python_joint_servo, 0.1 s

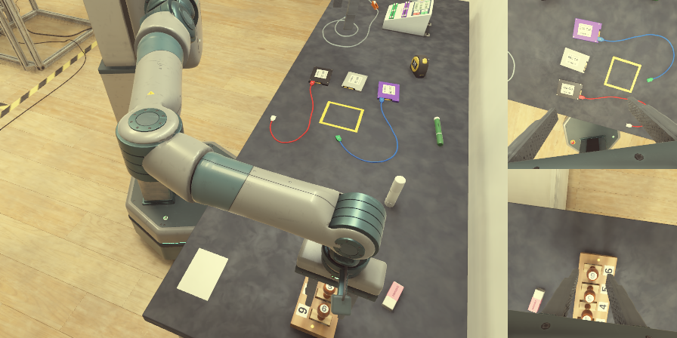R joints 30 93 -30 66 -88 90 -90, 382 -851 86, 0 -1 -100, -90 44 -1, 50. L joints 104 3 -74 84 -78 107 -95, 550 -89 276, 0 0 -100, 0 -100 0, 128. Torso joints 604. Base. Camera 228 -1111 755, 5 67 -74, 100 -6 1
right.servo_j([0.520, 1.630, -0.527, 1.143, -1.528, 1.576, -1.573])
right.gripper.move(0.050)
left.servo_j([1.810, 0.050, -1.298, 1.463, -1.354, 1.871, -1.663])
left.gripper.move(0.128)
torso.move(0.604)
base.move(0.000, 0.000, 0.000)

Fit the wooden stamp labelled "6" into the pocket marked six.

right.servo_j([0.560, 1.667, -0.461, 1.194, -1.539, 1.686, -1.538])
